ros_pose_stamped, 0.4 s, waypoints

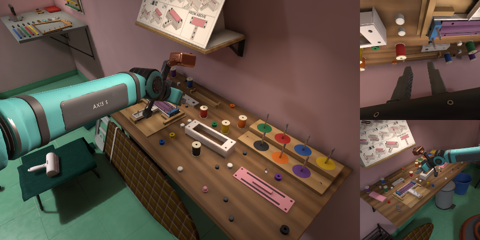R 670 197 116, 72 19 -67, -25 97 0, 28. Camera 214 -334 588, 51 59 -63, 74 -67 -3
pose: {position: {x: 0.6704, y: 0.1969, z: 0.1159}, orientation: {x: -0.117, y: 0.907, z: 0.051, w: 0.402}}
gripper: {position: 0.0279}

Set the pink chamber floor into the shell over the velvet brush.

pose: {position: {x: 0.6517, y: 0.0386, z: 0.0906}, orientation: {x: -0.330, y: 0.864, z: 0.135, w: 0.355}}
